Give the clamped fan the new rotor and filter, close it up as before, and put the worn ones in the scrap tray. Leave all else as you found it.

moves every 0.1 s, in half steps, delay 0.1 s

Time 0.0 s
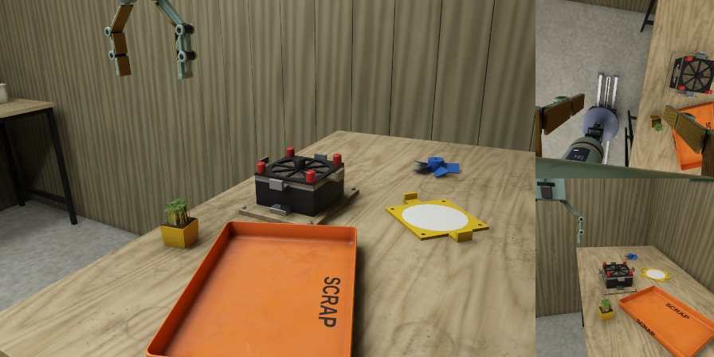C520 R436530495500600500583500445176e360372443

hold
B503500500
B511500500
B522500500
B534500500
B544500500
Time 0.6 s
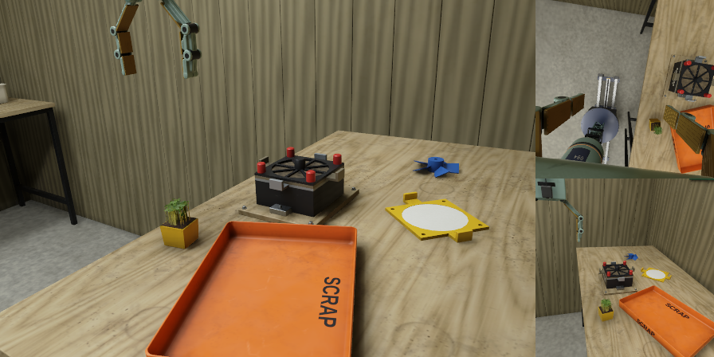C520 R441530502500600500583500445176e364372450

B552499500
B558499500
B562500500
B564500500
B565500500
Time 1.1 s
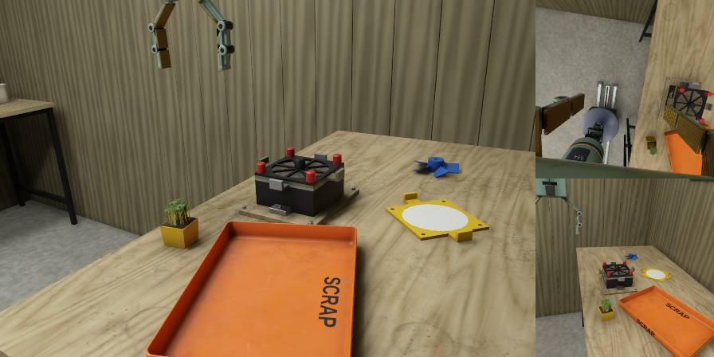C520 R458530527500600500583500445176e381372475

B563500499
B559499500
B552499500
B544500500
B535500500
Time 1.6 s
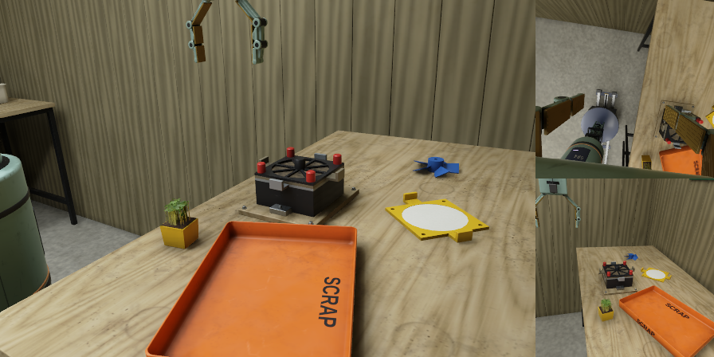C520 R474530552500600500583500445176e398372500

B525500500
B513500500
hold
hold
hold
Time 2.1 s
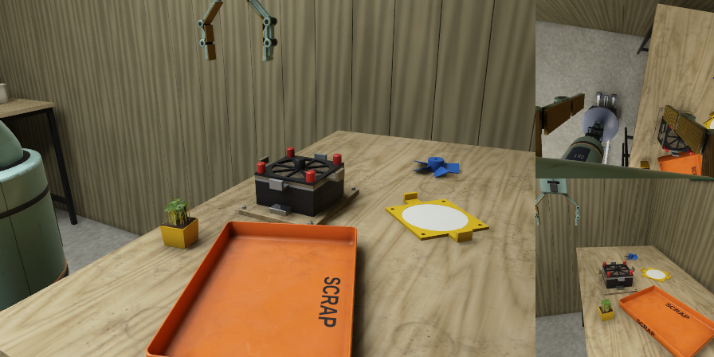C520 R478530557500600500583500445176e402372505

hold
hold
hold
R506492485
R517484467500500500460
R531484441500500500460
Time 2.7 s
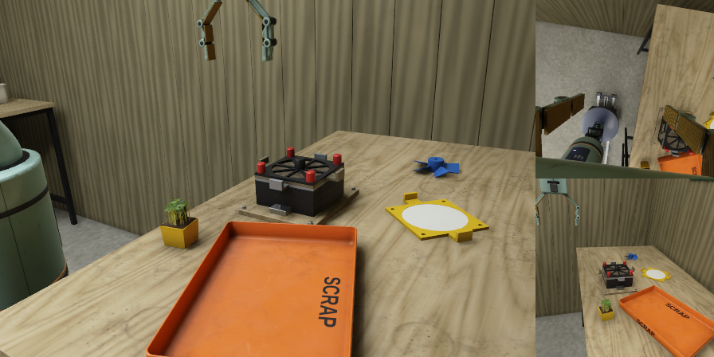C520 R479529555500600500583500445176e401371503

R542490420500500500460
R548496408500500500460
R550500404499500498460
R549506405497502500460
R549512405497502500460
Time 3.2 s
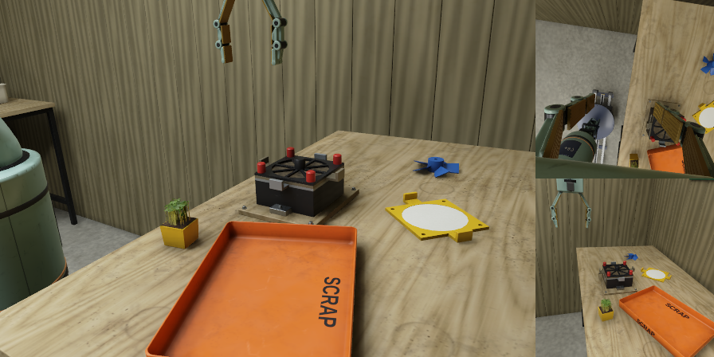C520 R490527534500600502583501445132e406371493

R549520405496500498460
R548528408496500498460
R546538412496500498460
R544552416496500498460
R538568428496500498465
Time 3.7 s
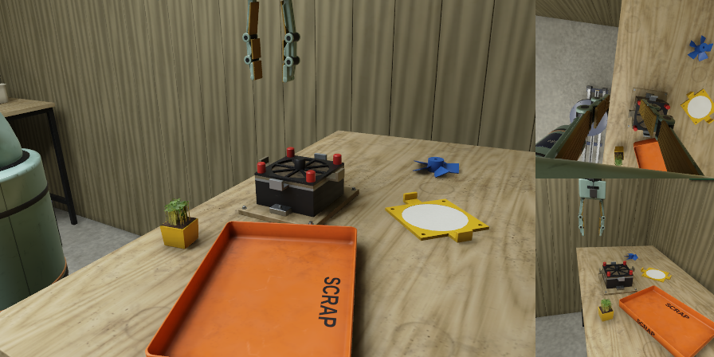C520 R503534510499600502583502444061e417375485

R531580441
R521586459
R513584475
R507566490
R503546498
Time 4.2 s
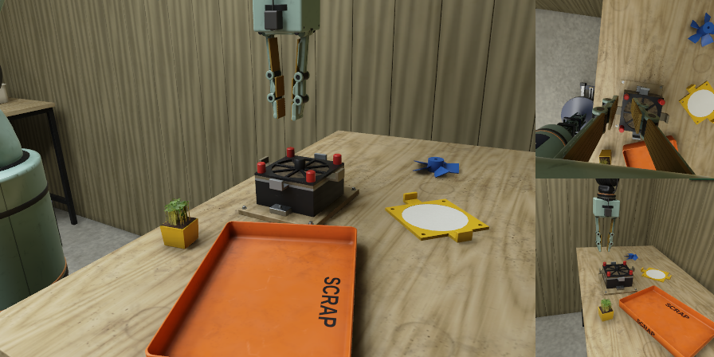C520 R509555498499600501583502444033e433383483

R497526500
R500514500
R500506500
hold
hold
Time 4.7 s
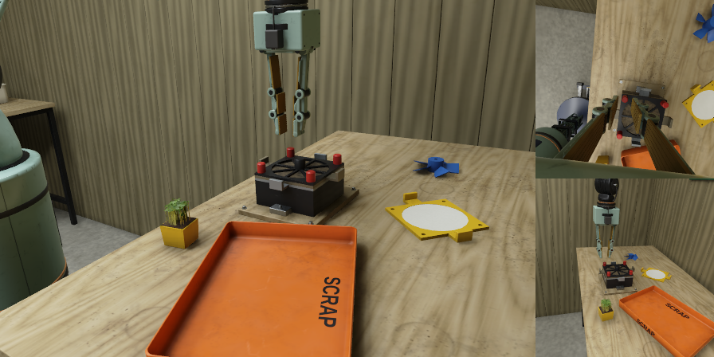C520 R509560497500600500583500444033e435385484

hold
hold
R500516500
R500532500
R500544500
R499544498
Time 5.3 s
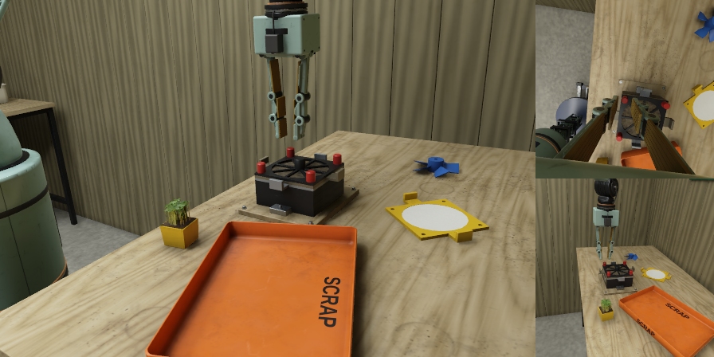C520 R509564497499600500583501444033e439387484

R499536498
R500528500
R500516500
R500508500
R500504500
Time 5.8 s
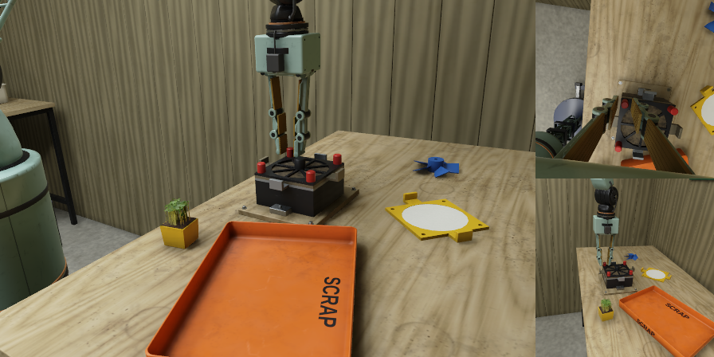C520 R509572497499600500583500444033e443390485

hold
hold
R500500500500500500467
hold
hold
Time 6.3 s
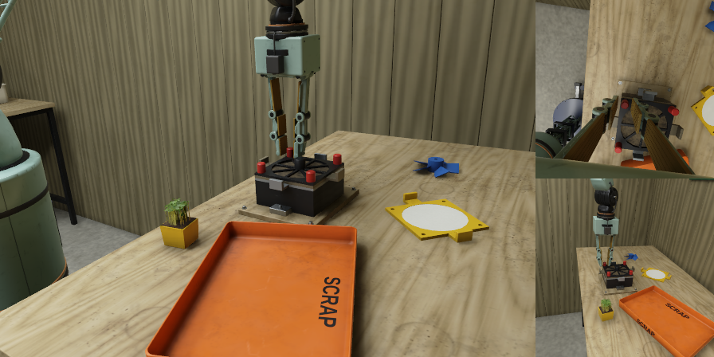C520 R509572497500600500583500444027e443390485

hold
hold
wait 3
R500486500
R498472501
R488460507
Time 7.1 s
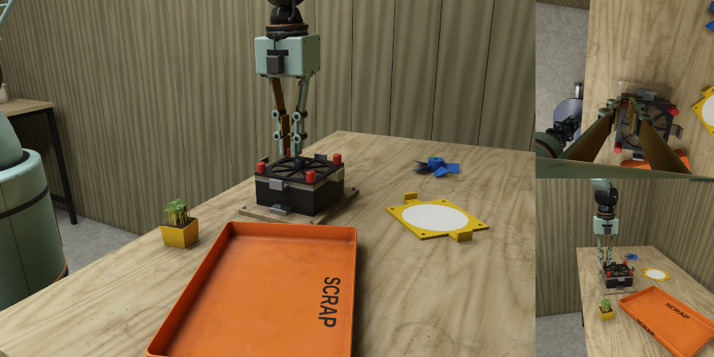C520 R509571497500600500583500444017e441389485

R473470518
R451494535
R435516547
R435554544500500500500
R450584533
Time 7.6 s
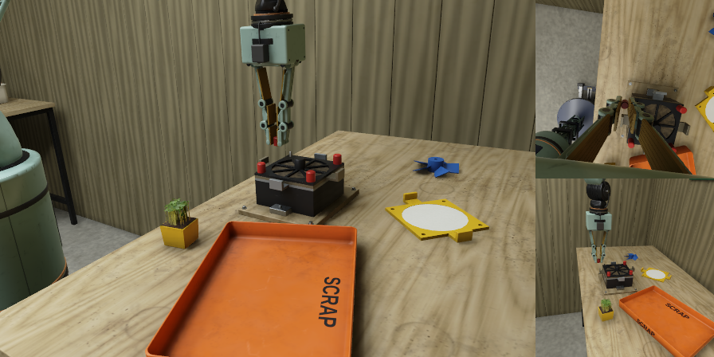C520 R498569505501600499583499444017e435386491

R470596520
R484590509
R494570502
R498548501
R498526501
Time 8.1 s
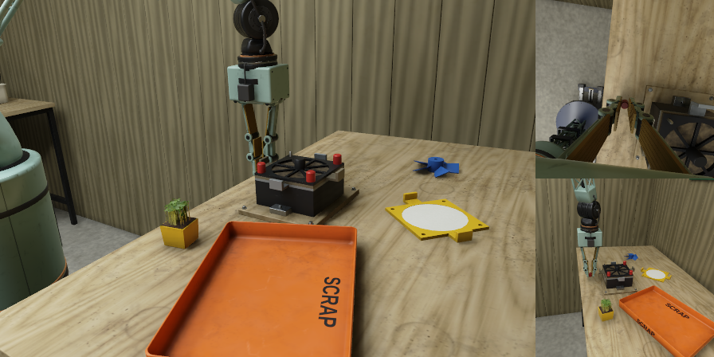C520 R492591509500600500583500444017e449398497

R500516500500500500516
R500508500500500500500
hold
hold
hold
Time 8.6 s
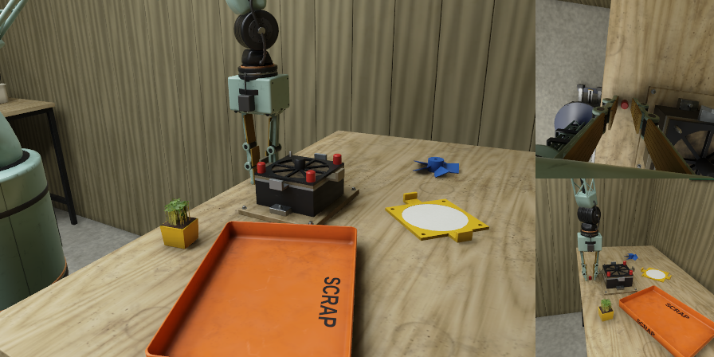C520 R492594509500600500583500444033e451399497

hold
R499484498
R499464498
R499442498
R500430497
R502414489
